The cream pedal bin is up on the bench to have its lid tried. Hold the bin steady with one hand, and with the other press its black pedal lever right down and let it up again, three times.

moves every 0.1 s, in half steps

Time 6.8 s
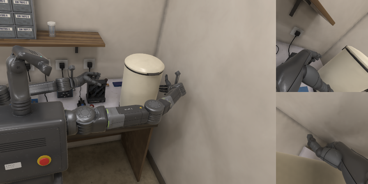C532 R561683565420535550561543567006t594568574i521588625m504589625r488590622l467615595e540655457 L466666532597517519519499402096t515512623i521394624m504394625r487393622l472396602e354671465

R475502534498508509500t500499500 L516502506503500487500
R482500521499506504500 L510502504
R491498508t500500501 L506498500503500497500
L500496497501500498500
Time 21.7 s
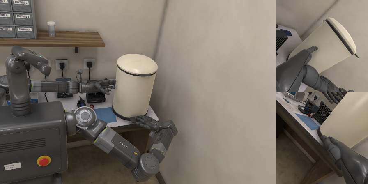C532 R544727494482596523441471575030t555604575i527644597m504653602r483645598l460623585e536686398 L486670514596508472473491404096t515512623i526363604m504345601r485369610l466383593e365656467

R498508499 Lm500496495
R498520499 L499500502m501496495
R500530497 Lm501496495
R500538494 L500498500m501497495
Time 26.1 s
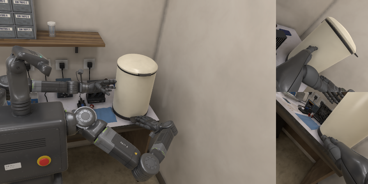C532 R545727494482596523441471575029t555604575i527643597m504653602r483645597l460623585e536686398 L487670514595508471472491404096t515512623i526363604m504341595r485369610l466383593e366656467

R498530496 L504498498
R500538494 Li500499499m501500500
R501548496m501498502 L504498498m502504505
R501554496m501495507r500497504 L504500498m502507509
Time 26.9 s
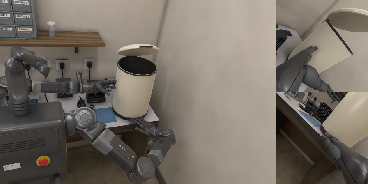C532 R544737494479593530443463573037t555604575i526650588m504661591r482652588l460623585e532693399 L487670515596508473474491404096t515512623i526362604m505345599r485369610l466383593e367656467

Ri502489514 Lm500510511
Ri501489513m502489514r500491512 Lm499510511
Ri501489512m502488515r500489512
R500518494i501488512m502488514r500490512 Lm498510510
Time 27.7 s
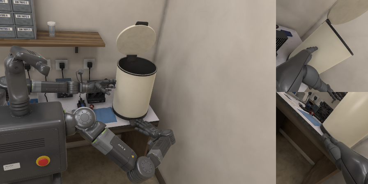C532 R544737495479593529443464574031t555604575i527644596m504656599r482646596l460623585e532693400 L487670515596508474474491404096t515512623i526362604m504347602r485369610l466383593e367656467

R502482491i500490510m502486513r500489511 Lm501508508
R501474496i500491509m502487512r500490509 L502498491m501507507
R498472499i499493506m501489509r500491507 L502498491498506499500m500506506
R497472500i499495504m500491507 Lm500505505
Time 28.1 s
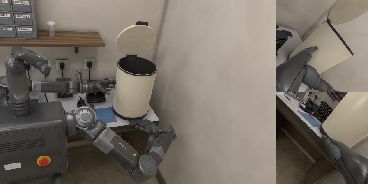C532 R544732494481595525442469575020t555604575i527633607m506645610r482635606l460623585e534689399 L486670515596508473474491404096t515512623i526362604m505347603r485369610l466383593e366656467

R499472502i500507494m499493505r500504497 Lm499504505
R499472502i500510491m499497502r500509493 L504498490m499504504
R499474502m499500500r500509493 L502498491m498504504
R497474500i500505495m499504498r500506494
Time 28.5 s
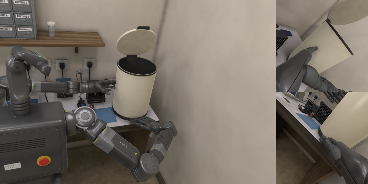C532 R545727494482596523441470575022t555604575i527641600m505640613r482641601l460623585e536686398 L487670515596508473474491404096t515512623i526362604m504346601r485369610l466383593e366656467

R493474496499502502500m499504497r500504496 Lm499504505
R479476484493506508500m499505496
R464474474488510514500i500501498m500508492 Lm500504505
R448470468484512518500m500509492 Lm501505505
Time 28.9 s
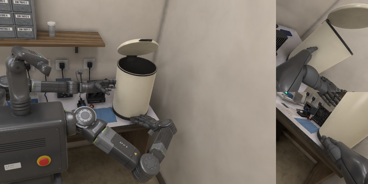C532 R540722492478595520446471579027t555604575i527644597m504647608r482645597l460623585e535683395 L486670515596508473473491404096t515512623i526362604m504346602r485369610l466383593e366656467

R440468469484514521500 Lm501505506
R431468472482516524500i500501498 Lm502505506
R430470477481518525500m500500499
R428470482481518525500 Lm501501501
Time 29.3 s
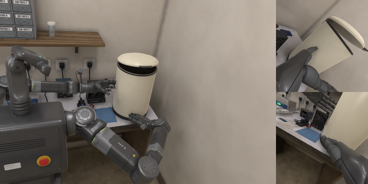C532 R526716486464593511460474588028t555604575i527641600m504653603r482645597l460623585e533678387 L486670515596508473473491404096t515512623i526362604m505346602r485369610l466383593e366656467

R426470491481518525500e501458480 Lm501497496
R428472498479518524500e508450488 Lm501496495
R426476502479518524500 Lm500496494
R426476510481520525500 Lm501497495
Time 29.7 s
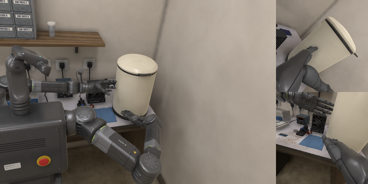C532 R511710484449586504476482595028t555604575i527641600m504653602r482645597l460623585e534669384 L487670514596508472473491404096t515512623i526362604m505342597r485369610l466383593e366656467

R427476516481520525500 Lm500497494
R428478522481518525500
R431480528481518525500 L496498499
R433480532479520524500 L485496495m500496494
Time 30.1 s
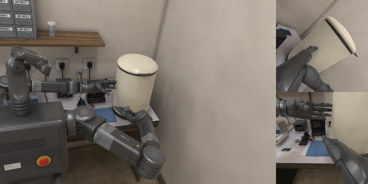C532 R495705489435576500492493599028t555604575i527641600m504653602r482645597l460623585e537662388 L487670514596508471472491404096t515512623i526362604m505342596r485369610l466383593e366656467

R436480534480520523500 L468494491
R437478538482520524500 L448490484m500500499
R442480542481520525500 L432488478m500504506
R448480548479518524500 L419486475m500506508
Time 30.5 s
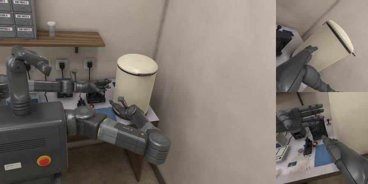C532 R482701497422563500506508600028t555604575i527641600m504653602r482645597l460623585e543653400 L478668511596507471472491404096t515512623i526362604m505341594r485369610l466383593e355656467

R453482552479518524500 L411484471m500506507
R457482555479520524500 L410484469m500504505
R461482557479522524500 L416484469
R467480559479522524500 L426486473
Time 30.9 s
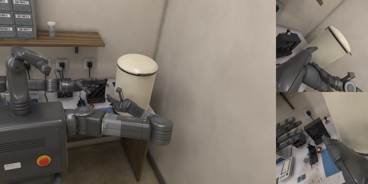C532 R473697508413549503517525595028t555604575i527641600m504653602r482645597l460623585e546646417 L460665505596507472472491404096t515512623i526362604m505346602r485369610l466383593e336655463

R474480560481520525500 L440488477
R481480558483518522500 L459492486
R488482553483516520500 L477494490
R493486544486514517500
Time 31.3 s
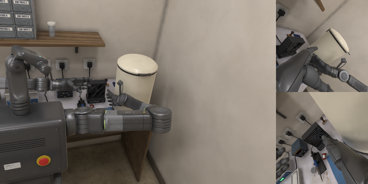C532 R469693521407534509523541588028t555604575i527641600m504653602r482645597l460623585e546644430 L450664502596507471472491404096t515512623i526362604m505347602r485369610l466383593e327653460

R497488534490512512500
R500490524492508509500 L498498499
R500490516495504506500
hold
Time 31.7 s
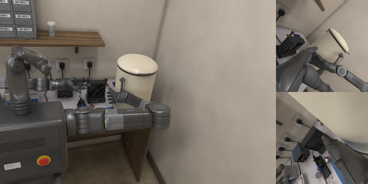C532 R469691527405528512525549584028t555604575i527641600m504653602r482645597l460623585e545644435 L450664502595507471472491405096t515512623i526362604m505347602r485369610l466383593e327653460

hold
hold
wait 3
R498498496
hold
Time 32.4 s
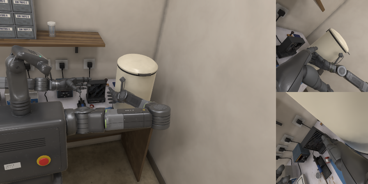C532 R469691527405528512525549584028t555604575i527641600m504653602r482645597l460623585e545644435 L450664502595507471472491405096t515512623i526362604m505347602r485369610l466383593e327652460

hold
hold
R507496504500502500500
R515496510
R521498513501502498500
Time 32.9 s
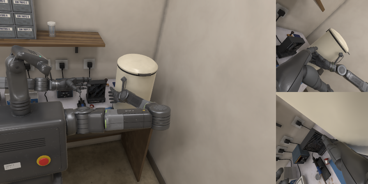C532 R471691529405528513526549584028t555604575i527641600m504652603r482645597l460623585e546645434 L450664502595507471472491405096t515512623i526362604m505347602r485369610l466383593e327653460

R525498514500502500500
R538498520m500502498
R550498525m500504496
R556498524m500506494
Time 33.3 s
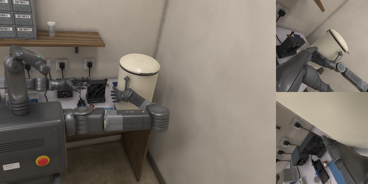C532 R476691532405527513525549583027t555604575i527641600m505651605r482645597l460623585e546648435 L450664502595507471472491405096t515512623i526362604m505347602r485369610l466383593e327652460

R557498520
R547498517m500504496
R532496512 L497498497
R517496504m500501499
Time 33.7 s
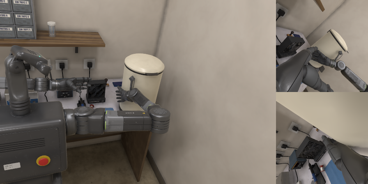C532 R482691534405527514526549583029t555604575i527641600m505655601r482645597l460623585e546649434 L450664502595507471472491405096t515512623i526362604m505347602r485369610l466383593e327652460

R505494497m500501498
R489490485m500497503
R472488471m500499500
R458486460m500499500 L498496496
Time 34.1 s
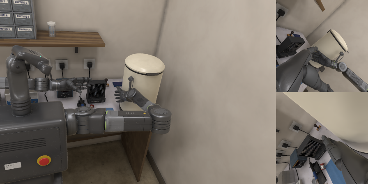C532 R480690531405528514527549583027t555604575i527641600m505650606r482645597l460623585e546648432 L450664502595507471472491405096t515512623i526362604m505347602r485369610l466383593e327653460

R453486457m500503496e499482483
R453486459e498480487
R458488463e498478487
R468490472e498482493
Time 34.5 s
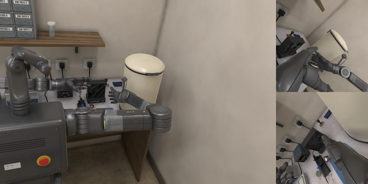C532 R471688523405528514527549583027t555604575i527641600m505650606r482645597l460623585e546643429 L450664502595507471472491405096t515512623i526362604m505347602r485369610l466383593e327653460

R480492483
R489494491
hold
L497498497
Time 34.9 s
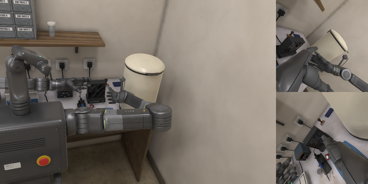C532 R469687522405528514527549583027t555604575i527641600m505650606r482645597l460623585e545641429 L450664502595507471472491405096t515512623i526362604m505347602r485369610l466383593e327653460

hold
hold
hold
L498498499
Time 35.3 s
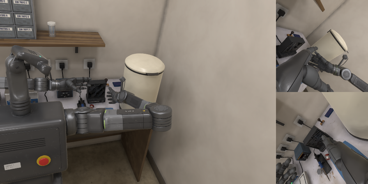C532 R469687522405528514527549583027t555604575i527641600m505650606r482645597l460623585e545641429 L450664502595507471472491405096t515512623i526362604m505347602r485369610l466383593e327653460

hold
hold
hold
hold
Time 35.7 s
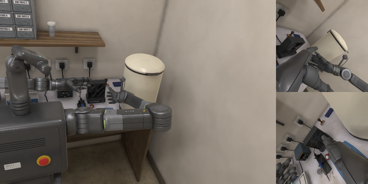C532 R469687522405528514527549583027t555604575i527641600m505650606r482645597l460623585e545641429 L450664502595507471472491405096t515512623i526362604m505347602r485369610l466383593e327653460

done
